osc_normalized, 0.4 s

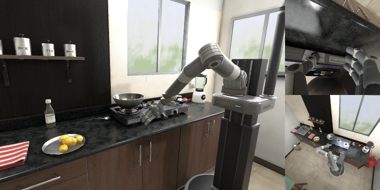R 466 -417 908, 23 -60 -77, 94 35 0, 80, tips 0 -53 176, 30 50 178, 0 50 178, -30 50 178. Base. Camera 1124 520 1346, -53 -82 -21, -84 54 1

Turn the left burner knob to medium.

[-0.120, -0.199, -0.081, -0.003, -0.005, -0.002, -0.05, 0.000, 0.000, 0.000, 0.000, 0.000, 0.000, 0.000, 0.000, 0.000, 0.000, 0.000, 0.000, 0.000, 0.000, 0.000]
